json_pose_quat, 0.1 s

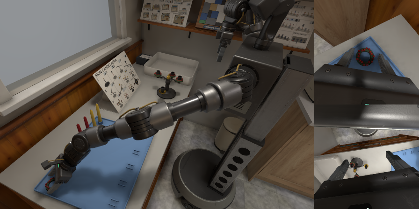R 210 15 462, 0 0 -100, -26 97 0, 110. L 580 818 31, 36 57 -74, 85 -53 0, 70. Base. Camera 73 863 766, 37 -67 -64, -84 -54 8
{"right": {"position": [0.210, 0.015, 0.462], "rotation": [0.001, -0.131, 0.991, 0.000], "gripper": 0.110}, "left": {"position": [0.580, 0.818, 0.031], "rotation": [0.174, -0.817, -0.451, -0.315], "gripper": 0.070}, "base": [0.000, 0.000, 0.000]}

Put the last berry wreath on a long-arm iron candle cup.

{"left": {"position": [0.580, 0.819, 0.026]}}
